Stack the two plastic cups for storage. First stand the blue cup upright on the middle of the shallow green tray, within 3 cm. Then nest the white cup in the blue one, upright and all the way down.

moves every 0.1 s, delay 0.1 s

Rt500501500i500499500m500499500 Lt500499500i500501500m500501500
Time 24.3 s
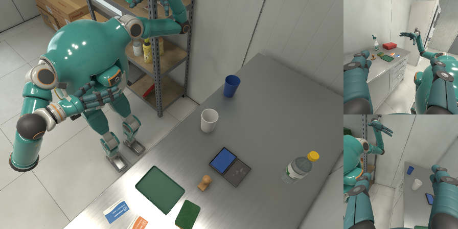C556 R443648376566515573573463442126t500425646i512574647m488574647e364703336 L476639477482508402402494517126t500575645i512426647m488426647e514703542

R508505501500502502500t500509500i500491500m500491500 L509500499502498500500t500491500i500509500m500509500
R520513503500505505500t500512500i500488500m500488500 L523501498504496500500t500488500i500512500m500512500
R532521505500508507500t500511500i500489500m500489500 L536504496506494501500t500489500i500511500m500511500
R540526506501511509500t500508499i500490499m500490499 L544509495507492501500t500492500i500511500m500511500
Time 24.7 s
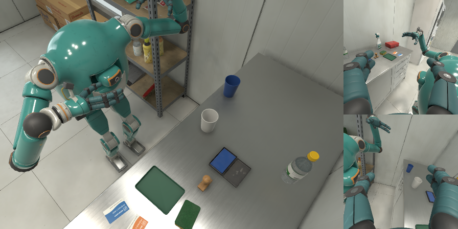C556 R449652377569518570571466438111t500435646i512563647m488563647e365702336 L482639477486512402401493514112t500565646i512436647m488436647e513703543

R545528506501512511500t500506500i500496500m500496500 L548514495508490501500t500493500i500504500m500504500
R545529506501512511500t500505500i500496500m500496500 L548518496508490501500t500495500i500504500m500504500
R546530506500512511500t500499501i500497500m500497500 L547522496508490500500t500502500i500503500m500503500
R546530506500512511500t500511502i500487501m500487501 L545526495509490500500t500490502i500513501m500513501e495509501
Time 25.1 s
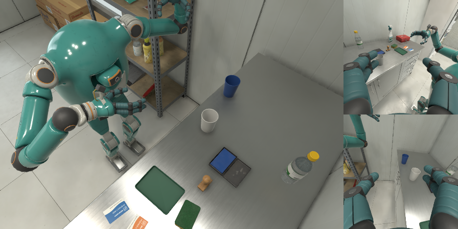C556 R468665380576529558564478427097t500442646i512557647m488557647e369699335 L503646475498523403400491500097t500557646i512443647m488443647e511705545

R546529506501513511500t500501500i500499500m500499500 L543528495509489500500t500498500i500501500m500501500
R547530505501513511500t500512499i500491500m500491500 L543529495509489501500t500488500i500508500m500508500
R547530506501513511500t500497498i500505499m500505499 L542530496509490501500t500503498i500495499m500495499
R547529506500513511500 L542530495509490500500
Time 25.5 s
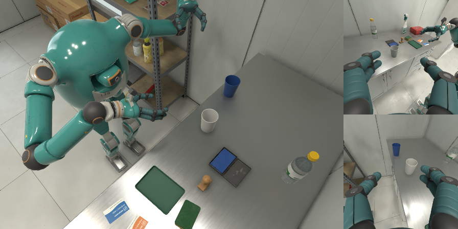C556 R488678382579541545553488416082t500450646i512549647m488549647e381695335 L523658473512536407402491484083t500551647i512450647m488450647e509709546

R547530507500512511500 L541532494509490500500
R546530507501512511500 L539533494508490501500
R544529508501512510500 L537535493508490501500
R540526508500511509500 L535536491509490500500e498505499
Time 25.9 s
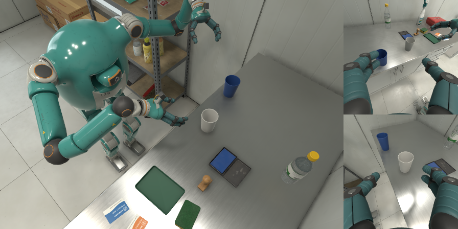C556 R508691385578554531539497408093t500444645i512554646m488554646e399693339 L541672470524547415405493469093t500556645i512445647m488445647e506711548

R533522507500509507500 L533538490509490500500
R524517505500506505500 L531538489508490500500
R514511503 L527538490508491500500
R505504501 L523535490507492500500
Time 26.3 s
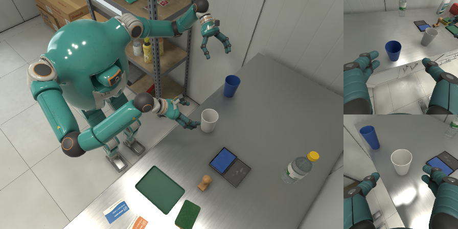C556 R521700388576561523529500404093t500444645i512555646m488555646e412692346 L555689466535558426411497455094t500556645i512445647m488445647e505712548

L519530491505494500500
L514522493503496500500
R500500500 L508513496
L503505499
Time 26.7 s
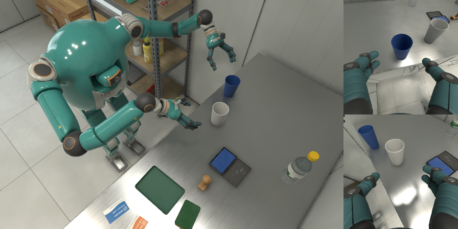C556 R522700388576561523529500404093t500444645i512555646m488555646e413693347 L563701463541563433415500448094t500556645i512445647m488445647e506714546

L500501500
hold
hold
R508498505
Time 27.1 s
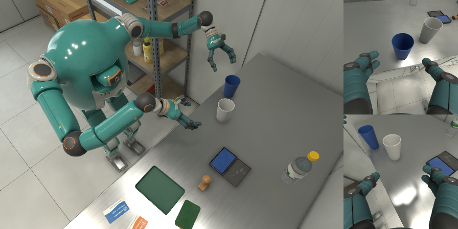C556 R522700388576561523529500404093t500444645i512555646m488555646e413693347 L563701463541562433415500448094t500556645i512445647m488445647e505714546

R519495514
R529496522
R534500525
R531503523
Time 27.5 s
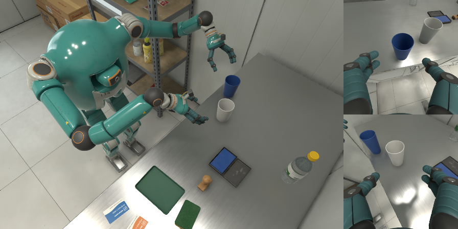C556 R531699395576561523529500404093t500444645i512555646m488555646e420691352 L563701463541562433415500448094t500556645i512445647m488445647e505714546

R524503518
R515502511
R506502505
hold
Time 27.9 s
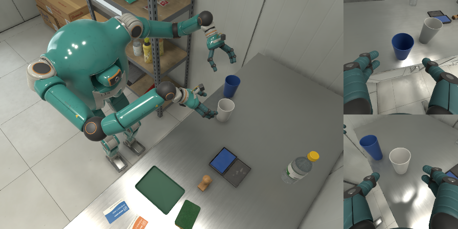C556 R540700402576561523529500404093t500444645i512555646m488555646e430689361 L563701463541562433415500448094t500556645i512445647m488445647e505714546

R500500500
hold
hold
R502500502
R505500504
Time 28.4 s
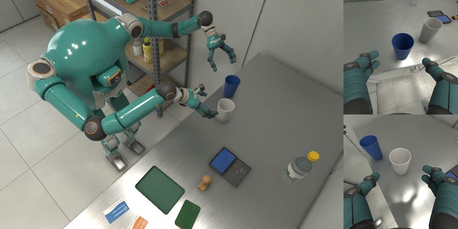C556 R540700402576561523529500404093t500444645i512555646m488555646e430689361 L563701463541562433415500448094t500556645i512445647m488445647e505714546

R505500504
hold
hold
R502501500t500502500i500498500m500498500 L500501498t500498500i500502500m500502500
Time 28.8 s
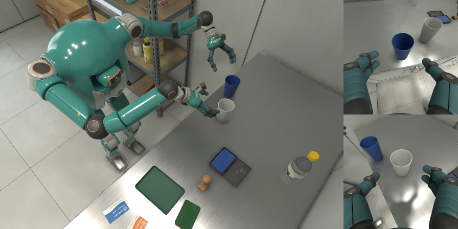C556 R541700403576561523529500404093t500444645i512555646m488555646e431689363 L563701463541562433415500448094t500556645i512445647m488445647e505714546

R509507502 L504505491
R517513505t500507500i500496500m500496500 L508511482t500493500i500504500m500504500
R523517506t500505500i500494500m500494500 L512515477t500495500i500505500m500505500
R526518506t500503500 L513518476i500505500m500505500
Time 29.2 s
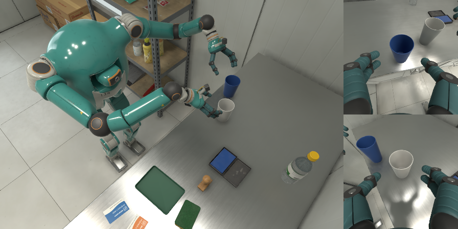C556 R547704404576561523529500404086t500449645i512552646m488552646e434689366 L566705457540563433415500448087t500552645i512448646m488448646e507715544

R526518506t500501500i500494500m500494500 L513520477i500505500m500505500
R524517506t500501500i500494500m500494500 L512520479t500499500i500505500m500505500
R519514505t500502500i500495500m500495500 L510516484t500498500i500505500m500505500
R514510504t500503500i500495500m500495500 L508511488t500497500i500505500m500505500
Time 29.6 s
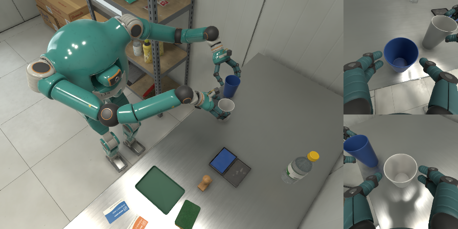C556 R557712407576561523529500404077t500451645i512545646m488545646e440689377 L571713447540563433415499448079t500550645i512454646m488454646e510717537

R508506502t500504500i500495500m500495500 L504506493t500496500i500505500m500505500
Rt500504500i500495500m500495500 Lt500496500i500505500m500505500
Rt500504500i500495500m500495500 Lt500496500i500505500m500505500
Rt500505500i500495500m500495500 L499500501501500500500t500496500i500505500m500505500
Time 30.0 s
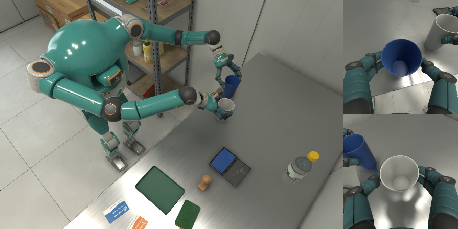C556 R560714408576561523529500404068t500454645i512540646m488539646e443688382 L573715445541562433415500448069t500546645i512459646m488459646e510718534

Rt500500501i500500501m500495500 Lt500495500i500501500m500505500
Rt500502500i500499500m500499500 L500500500t500500501m500505500
Rt500506500i500496500m500497500 Lt500498500i500501500m500501500
Rt500511499i500493499m500495499 Lt500495500i500505500m500503500
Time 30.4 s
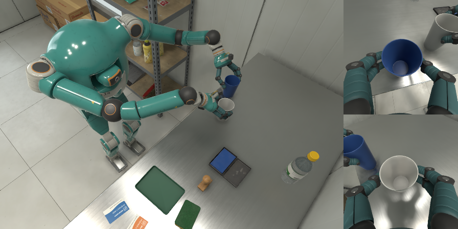C556 R560714408576561523529500404067t500455646i512539647m488538647e443688382 L573715445541563434415500448066t500545646i512460647m488463647e511718535

Ri500493499m500494499 Lt500490499i500507499m500505499
Rt500510499i500492499m500492499 Lt500489499i500507499m500507499
Li500508499
Lm500507499
R500498500 L500498499
R498488498 L497489496
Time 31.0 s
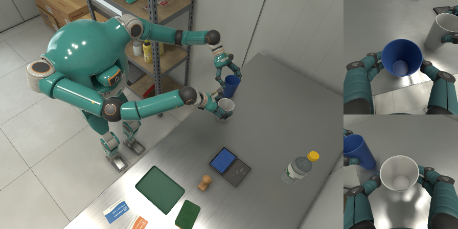C556 R560714408576561523529500404064t500456645i512538647m488537646e443688382 L573715445541563434415500448064t500543645i512461646m488463646e511718535

R496476494 L493478491
R493465489500502500500 L488471481499501500500
R489460483501504500500e494481480 L482469473500502500500
R483461475501505500500 L476475465500503500500
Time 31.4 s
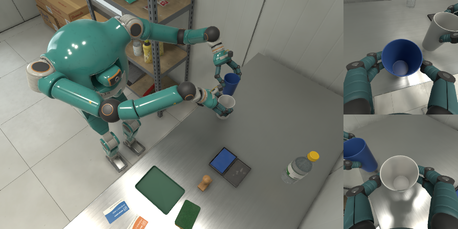C556 R558702404576561521527500404064t500456645i512538647m488537646e442685379 L569706439540563433414500449064t500543645i512461646m488463646e514714531

R478467467500506500500 L472484459500503500500
R474476462500506500500 L470492455499503500500
R472486459500505500500 L470497455499503500500
R470493456500505501500 L469500455500503500500
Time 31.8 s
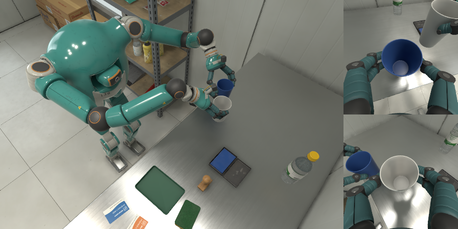C556 R548690389578561515518500402064t500456645i512538647m488537646e435680366 L557700421537563432412500452064t500543645i512461646m488463646e521711519

R470494455500505501500e472501469 L468500455500503500500
R470495455500506500500e471501471 L468500455500503500500
R470495456500506500500e471502474 L469500455500503500500
R470494456500505500500e471502477 L469500455499503500500
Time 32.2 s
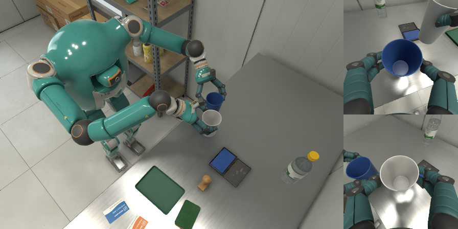C556 R535687370579561508510500400064t500456645i512538647m488537646e423681352 L543700402535563430410500456064t500543645i512461646m488463646e523711503

R471495456500505500500e471501479 L469500456499503500500
R471495456500505500500 L469499456500503500500
R470495457500505500500 L470500455500503500500
R470494456500506500500 L469500455e490494459
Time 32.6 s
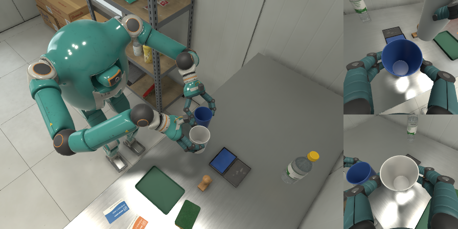C556 R523685350579561502502500400064t500456645i512538647m488537646e410682343 L530700382532563429409500460064t500543645i512461646m488463646e522711483

R470495456500506501500 L469500456500503500500
R470495456500505501500 L469499456500503500500
R471495457500505500500 L470501456500503500500
R470495456500506500500 L469500455499503500500
